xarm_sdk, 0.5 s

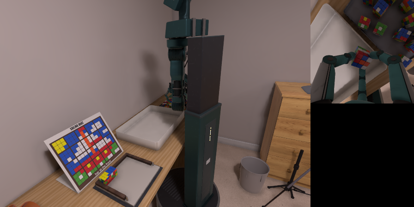R 304 -168 938, 27 0 -96, -80 -56 -22, 43, tips 0 -28 152, 26 15 152, -27 16 152. Base. Camera -584 768 1443, 71 -60 -38, -66 -75 -7
arm.set_servo_cartesian([303.9, -167.6, 938.0, -167.0, -8.6, -56.9])
arm.set_gripper_position(250)
arm.move_thumb(0.0, -28.5, 152.0)
arm.move_index(26.5, 15.3, 152.0)
arm.move_middle(-26.9, 15.5, 151.7)
base.move(0.0, 0.0, 0.0)

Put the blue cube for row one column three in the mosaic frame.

arm.set_servo_cartesian([373.2, -57.4, 940.9, -169.5, -26.7, -16.5])
arm.set_gripper_position(165)
arm.move_thumb(0.0, -18.4, 148.4)
arm.move_index(11.5, 6.3, 146.0)
arm.move_middle(-12.6, 7.6, 145.8)
